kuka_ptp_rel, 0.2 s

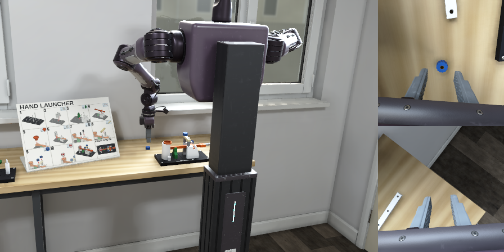R joints 98 51 -127 118 -68 -30 23, 421 -292 173, 25 -28 -93, -74 -67 0, 31. L joints 77 14 -117 57 -58 4 -143, 551 131 58, 0 0 -100, -99 17 0, 44. Torso joints 830. Base. Camera -1234 597 709, 89 -34 -30, -34 -94 5

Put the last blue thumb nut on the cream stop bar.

L: PTP_REL {A1 -1.28, A2 -0.79, A3 -0.50, A4 -1.79, A5 1.05, A6 0.15, A7 -0.53}
